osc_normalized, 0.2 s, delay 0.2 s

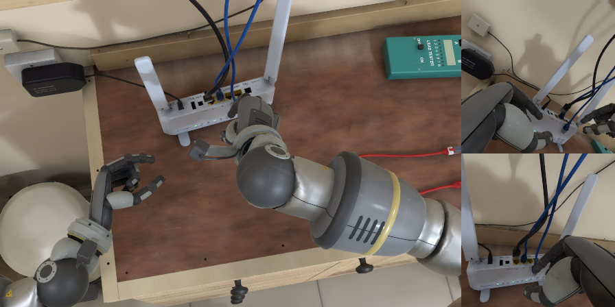R 646 -159 136, 21 34 -91, 88 -48 2, 12, tips 12 22 104, 13 56 106, 6 37 62, -8 34 55, -18 33 50. L 599 -36 120, 27 -95 -17, -96 -27 0, 11, tips 13 -23 104, 12 -56 105, 5 -36 62, -8 -33 56, -18 -33 49. Camera 366 -114 916, 29 -5 -96, -17 -99 0

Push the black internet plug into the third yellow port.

[-0.006, 0.015, 0.016, 0.087, -0.111, -0.153, 0.70, 0.000, 0.000, 0.000, 0.000, 0.000, 0.000, 0.000, 0.000, 0.000, 0.000, 0.000, 0.000, 0.000, 0.000, 0.000, 0.000, 0.000, 0.000, 0.000, 0.000, 0.000, 0.73, 0.000, 0.000, 0.000, 0.000, 0.000, 0.000, 0.000, 0.000, 0.000, 0.000, 0.000, 0.000, 0.000, 0.000, 0.000]
